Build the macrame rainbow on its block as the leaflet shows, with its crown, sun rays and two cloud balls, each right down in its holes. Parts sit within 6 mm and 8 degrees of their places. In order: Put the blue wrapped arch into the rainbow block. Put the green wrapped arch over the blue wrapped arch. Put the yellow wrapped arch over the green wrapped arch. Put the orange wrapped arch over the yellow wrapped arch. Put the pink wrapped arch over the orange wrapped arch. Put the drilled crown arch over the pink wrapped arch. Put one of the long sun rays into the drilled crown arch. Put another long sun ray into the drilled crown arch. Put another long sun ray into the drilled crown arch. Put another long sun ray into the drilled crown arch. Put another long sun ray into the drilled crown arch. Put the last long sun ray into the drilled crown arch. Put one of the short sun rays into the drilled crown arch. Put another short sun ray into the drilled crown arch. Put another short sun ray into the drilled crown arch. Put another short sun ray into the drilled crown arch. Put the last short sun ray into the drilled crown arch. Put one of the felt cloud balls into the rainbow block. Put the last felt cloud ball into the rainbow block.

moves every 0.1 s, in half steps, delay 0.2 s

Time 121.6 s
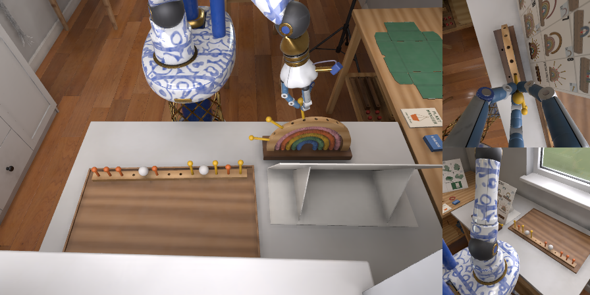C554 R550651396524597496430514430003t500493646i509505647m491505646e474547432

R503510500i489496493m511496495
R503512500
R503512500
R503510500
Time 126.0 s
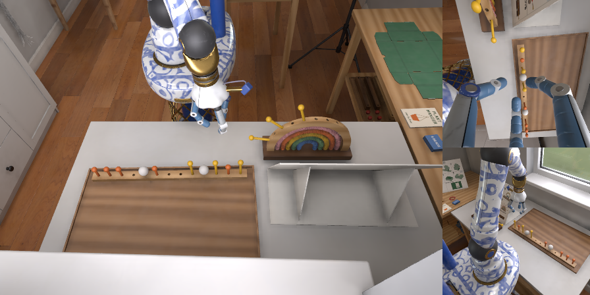C554 R489652380509600499443504418038t500473646i524514646m476514647e452540438

R436584481499492508500
R450582485499494508500
R465574491498494507500
R482556494498496504500
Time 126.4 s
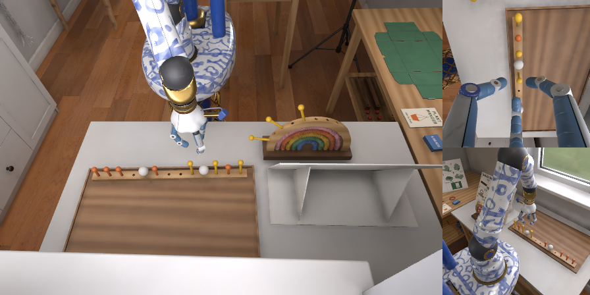C554 R473669376504600500447502415038t500473646i524514646m476514647e448547427

R496536498
R500516500
hold
R500500500
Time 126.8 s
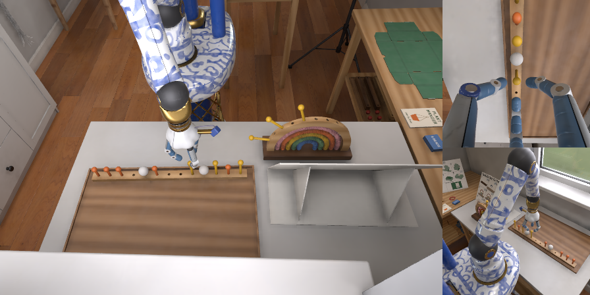C554 R468681374501600500450501414038t500473646i524514646m476514647e448553419

hold
R500502500t500502500i498499500m503498499
R500514497t500505500i496498500m505497499
R499530496i496498500m505497500
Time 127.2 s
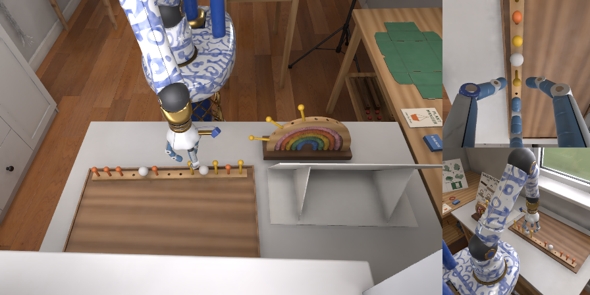C554 R468682375501600500449500414038t500473646i524514646m476514647e448553418

R499540496t500505500i496498500m504498500
R499542498t500505500i496498500m504498500
R500534500t500505500i496498500m504498500
R500522500t500505500i496497500m504498500
